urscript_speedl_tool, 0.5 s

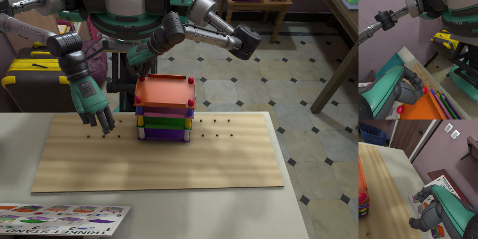R -185 605 448, 0 100 -1, 55 -1 -83, 50, tips 15 14 124, 24 79 126, 6 79 125, -10 40 66, -22 39 59. L -95 613 653, -1 100 -1, 99 0 -15, 0, tips 15 -39 123, 24 -53 125, 6 -55 123, -9 -40 63, -21 -39 57. Camera 862, 4 80 60, 100 -5 0

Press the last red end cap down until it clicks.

speedl(in_tool([0.000, -0.001, 0.001, 0.00, 0.00, 0.00]), a=5) # right
rq_move(122) # right
set_thumb([0.000, 0.000, 0.000]) # right
set_index([0.000, 0.000, 0.000]) # right
set_middle([0.000, 0.000, 0.000]) # right
set_ring([0.000, 0.000, 0.000]) # right
set_little([0.000, 0.000, 0.000]) # right
speedl(in_tool([-0.003, -0.002, -0.016, 0.02, -0.03, 0.00]), a=5) # left
rq_move(255) # left
set_thumb([0.000, 0.000, 0.000]) # left
set_index([0.000, 0.000, 0.000]) # left
set_middle([0.000, 0.000, 0.000]) # left
set_ring([-0.002, -0.003, -0.007]) # left
set_little([-0.001, -0.003, -0.004]) # left
